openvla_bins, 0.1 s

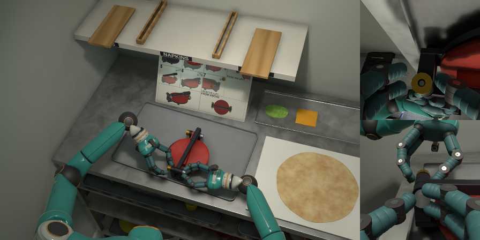R 25 203 1504, -94 -13 32, 30 -76 57, 6, tips 0 -13 145, 12 10 145, -12 11 146. L -50 183 1527, 62 76 18, 57 -60 56, 31, tips 0 25 146, 12 -22 146, -12 -23 146. Base. Camera 1374, -7 -62 -78

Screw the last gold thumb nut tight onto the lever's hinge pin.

128 128 128 128 128 128 0 128 128 128 128 128 128 128 128 128 128 128 128 116 125 132 61 128 127 127 128 128 128 128 128 128 128 128 128
